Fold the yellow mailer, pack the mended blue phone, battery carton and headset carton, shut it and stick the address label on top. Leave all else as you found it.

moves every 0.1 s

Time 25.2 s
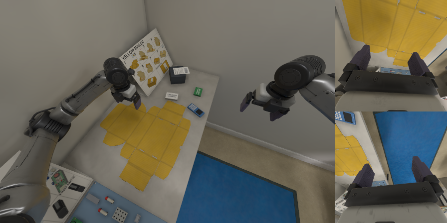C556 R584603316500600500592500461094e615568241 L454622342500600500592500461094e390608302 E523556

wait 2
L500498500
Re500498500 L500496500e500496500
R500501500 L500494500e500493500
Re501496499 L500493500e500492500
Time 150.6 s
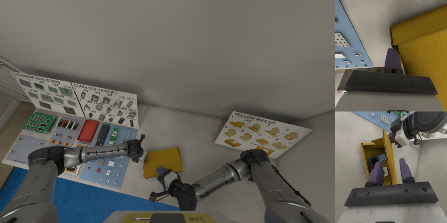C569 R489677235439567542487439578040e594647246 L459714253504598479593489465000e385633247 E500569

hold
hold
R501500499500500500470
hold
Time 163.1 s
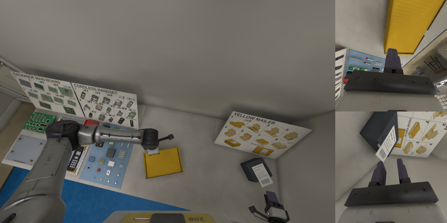C569 R638699207532549581484418556030e646600191 L482691264503599483517483403000e401624271 E500569

R541501482506503497500
R528501488504502498500
R514501494502501499500
hold
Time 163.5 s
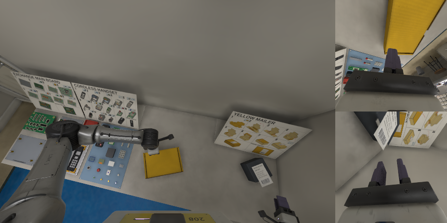C569 R648699202535544583483416552030e645602189 L482691264503599483517483403000e401624271 E500569

hold
R500500500
hold
R500502500501500500500
R496514501507500502500
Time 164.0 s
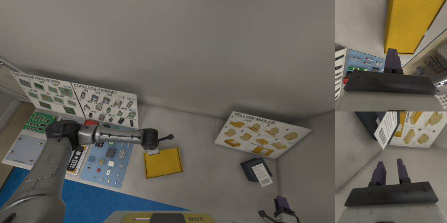C569 R648699202535544583483416551030e645602188 L482691264503599483517483403000e401624271 E500569

R492526503513500504500
R491531505516500505500
R493527508516500506500
R496521510516500506500
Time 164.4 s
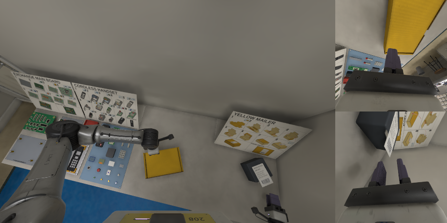C569 R645710204532528590489406533030e636618182 L481691264503599483517483403000e401624271 E500569

R497516512516500505500
R500511518516501505500
R503506525515501505500
R507502527511500503500
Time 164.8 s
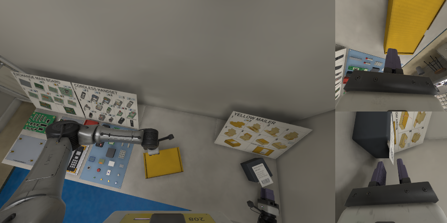C569 R645715211531509595497401511030e626630182 L481691264503599483517483403000e401624271 E500569

R508500522506500502500
R505500512
R502500504
R500500500500500500500
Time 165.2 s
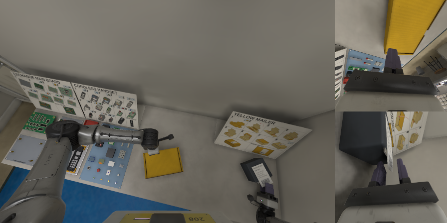C569 R647715217531504595499400505030e625632184 L482691264503599483517483403000e401624271 E500569

R500500500500500500470
hold
hold
hold
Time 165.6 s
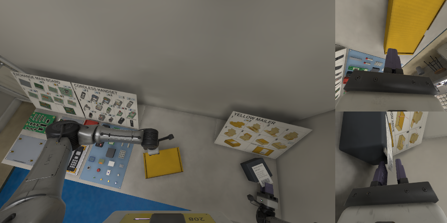C569 R647715217531504595499400505019e625632184 L482691264503599483517483403000e401624271 E500569

hold
hold
hold
hold
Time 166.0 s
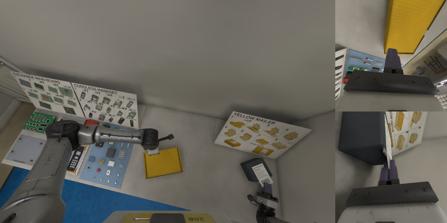C569 R647715217531504595499400504000e625632184 L482691264503599483517483403000e401624271 E500569

hold
hold
R494481494498500499500
R487463489497500499500
R473461486496500499500
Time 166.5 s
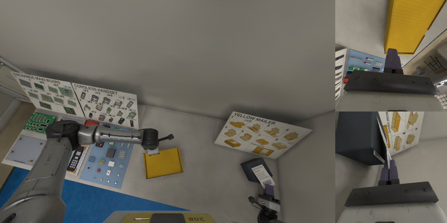C569 R645708215531505595498400506000e632624184 L482691264503599483517483403000e401624271 E500569

R460474490497501499500e516478501
R448486494498501500500
R444494496499502500500
R444498498499502499500
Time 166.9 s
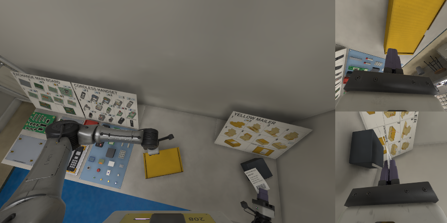C569 R626700212534509594498401510000e635619183 L481691264503599483517483403000e401624271 E500569

R443500501499502499500
R443499503499501499500
R443499504499501500500
R444500506498501500500e479519487
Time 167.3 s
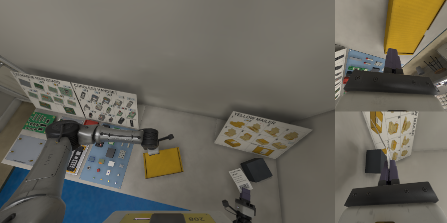C569 R603700213536510593497401512000e629626180 L482691264503599483517483403000e401624271 E500569

R444500508498502500500
R444499508
R444500510499501500500
R445500511499501500500e468523487
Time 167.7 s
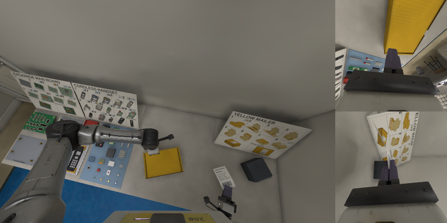C569 R580700217538512591497401515000e619635175 L482691264503599483517483403000e401624271 E500569

R445500511499501500500e465523486
R445500510499501499500
R445500512499501500500
R446500514499501500500
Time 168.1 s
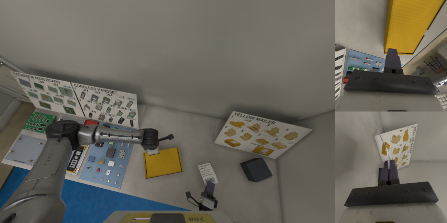C569 R557700221540514590497401516000e604645171 L482691264503599483517483403000e401624271 E500569

R446500513499501500500
R446500514499501500500
R445500514499501500500e455520507
R446500515499501500500e454518510
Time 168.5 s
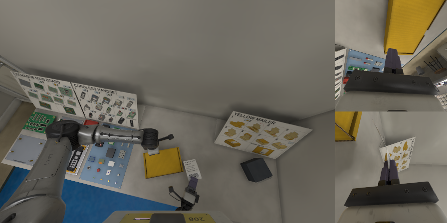C569 R535700227542515589497402518000e586653172 L481691264503599483517483403000e401624271 E500569

R446500516499501500500
R446500515499501500500
R446500515498501500500
R449500515
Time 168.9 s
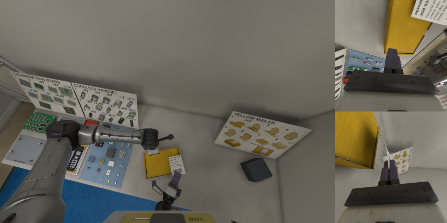C569 R512700233544516588497402519000e565659176 L482691264503599483517483403000e401624271 E500569

R454500514499501500500
R469500509
R484500505
hold
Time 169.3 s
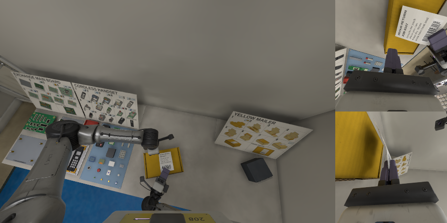C569 R499700237545517588497402520000e551660180 L481691264503599483517483403000e401624271 E500569

hold
hold
hold
R501515496 L515508493
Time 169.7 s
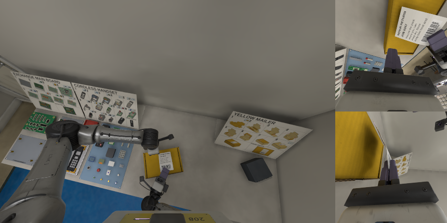C569 R499700238545517588497402520000e551660180 L481691264503599483517483403000e401624271 E500569

R503529493 L530517487
R504530493 L536526482e537522500
R503520496 L529531485
R499510499 L517538488
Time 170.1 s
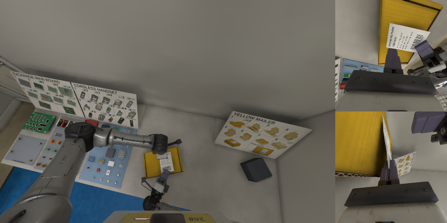C569 R500710235545516588497402520000e547660181 L493700258503599483517483403000e414632270 E500569

L508540491
L503534493
R501500500499500500512 L501523497
L500512500500500500500
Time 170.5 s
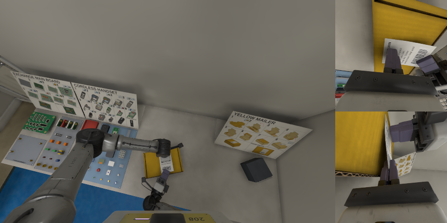C569 R499711235545517588497402520000e547660181 L496714256503599483517483403000e419638266 E500569

hold
hold
hold
hold
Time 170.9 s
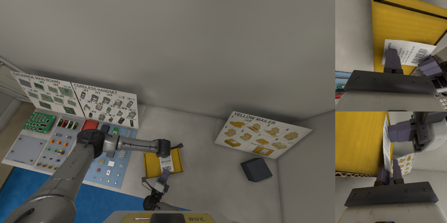C569 R499711235545517588497402521012e547660181 L496714255503598483517483403000e419638266 E500569

hold
R501497496
R502495490500499500500
R505497485499493501500
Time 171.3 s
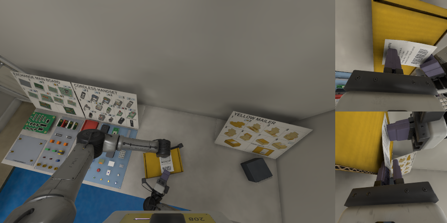C569 R500710233544517588497402521012e548660180 L496714255503598483517483403000e419638266 E500569

R507499484499487503500
R508500484498483504500
R506500486498483504488e537499498
R503501489498483503500
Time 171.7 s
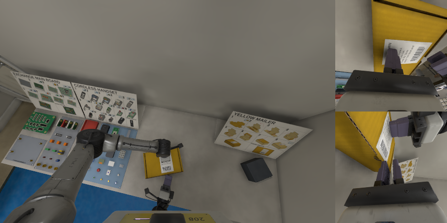C569 R502710227524522595497403523012e562659177 L496714255503598483517483403000e419638266 E500569

R501502493498483503500
R499508496497483504500
R498514497497483504500
R497518498497483504500
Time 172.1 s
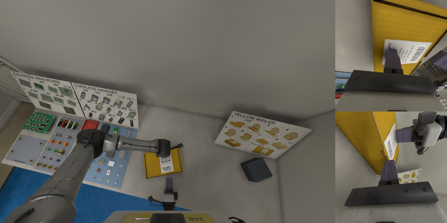C569 R502713224500526597496403526000e572659179 L496714255503598483517483403000e419638266 E500569

R497518500498484504500
R497516507499489502500
R497513513499495501500
R497508512
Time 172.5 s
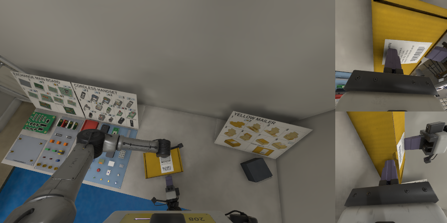C569 R501719227484527595495404527000e575660185 L496714255503598483517483403000e419638266 E500569

R499504507
hold
hold
L500503495
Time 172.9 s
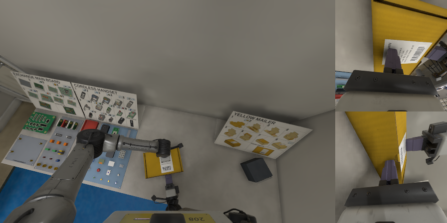C569 R500720228483527595496404527000e575660186 L496715256503599483517483403000e419638266 E500569

L502504489
L503504479
L505505469
L505505466
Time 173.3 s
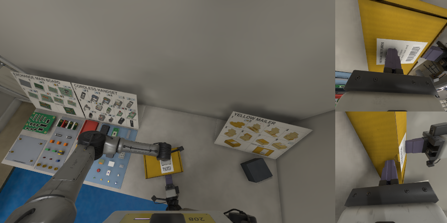C569 R501720228483528595496404527000e575660185 L497715251503599484517484403000e419640263 E500569

L505505466
L505505466e506509490
L506505466
L505505469
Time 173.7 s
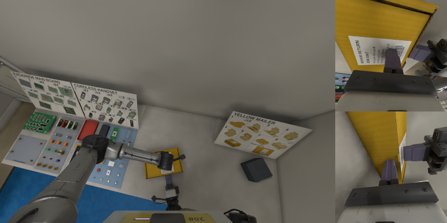C569 R501721227483528595496404527000e575660185 L499715240503599485517485403000e421644260 E500569

L504505469
L503505475
L502504485
L501504491
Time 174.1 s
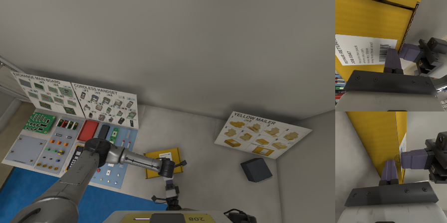C569 R501721228483528595496404527000e575660185 L500715233503599485517485403000e422646257 E500569

hold
hold
hold
L499484497498500500540
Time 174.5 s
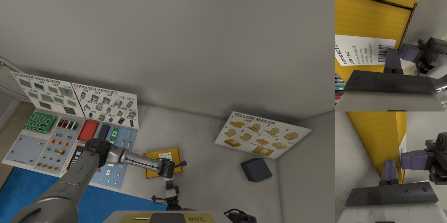C569 R501721228483528595496404527000e575660185 L500715232503599485517484403000e422646257 E500569

R501498501500500500540 L495465500498500500540
R508487492500500500540 L484457505499500500540
R518474483500500500540 L471462504500500500540
R528467482500500500540 L461471499500500500540e460480506
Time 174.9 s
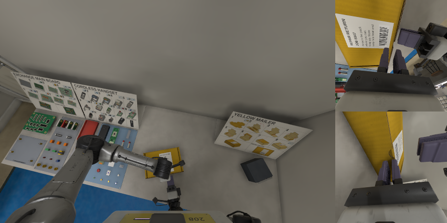C569 R504715225483528595496404527013e580659183 L494701233503599483517483403019e415641260 E500569

R533466490500500500540 L455479497499500500540
R537467499501500500538 L451486499499500500532
R539470502e543481502 L453491498
R539474502e541480505 L469495497
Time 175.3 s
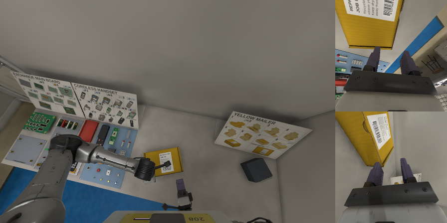C569 R518702223483528595495404528049e599651181 L475694232503598483517482403055e396633258 E500569

R536478504e536481505 L488498499
R526485504e524487503
R514493502
R503498501
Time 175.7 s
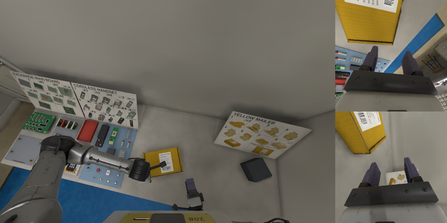C569 R529696224483528595495404527060e609646183 L472694231503598483517482403060e393631258 E500569

hold
hold
hold
hold
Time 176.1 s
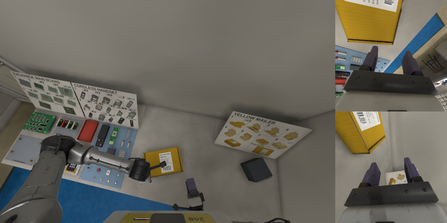C569 R529695224483527595496404527060e609645183 L472694231503598483517482403060e393631258 E500569

hold
hold
hold
hold
